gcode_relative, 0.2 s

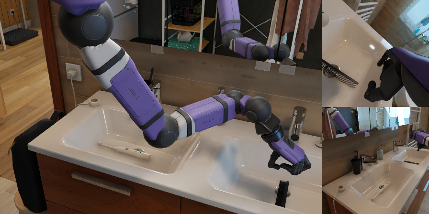R 456 326 925, 0 0 -100, 100 1 0, 23, tips 16 19 106, 17 77 105, 7 37 87, -8 31 78, -19 32 70. Base. Camera 438 -610 1626, -35 80 -49, 92 40 1

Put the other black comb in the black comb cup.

G91 G1 X3.0 Y1.7 Z-11.5 A-0.7 B-0.3 C-0.2 S22.7
